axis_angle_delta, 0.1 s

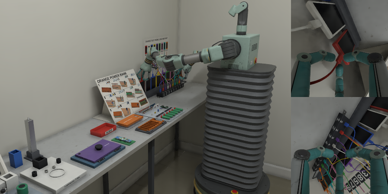R 530 -104 174, 67 1 -74, 74 0 67, 30, tips 0 -23 133, 20 12 133, -20 12 133. L 726 126 168, 41 -1 -91, -91 -1 -41, 22, tips 0 18 132, 17 -9 133, -16 -10 133. Base. Camera -471 1924 679, 52 -80 -29, -84 -54 0

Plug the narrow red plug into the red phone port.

right position: 0.0 0.0 0.0; gripper: 3.0; thumb: 0.0 0.0 0.0; index: 0.1 0.0 0.0; middle: 0.0 0.1 0.0
left position: -1.1 0.1 1.7; gripper: 2.7; thumb: 0.0 0.3 0.0; index: 0.2 -0.1 0.0; middle: -0.2 -0.1 0.0
base: 0.0 0.0 0.0
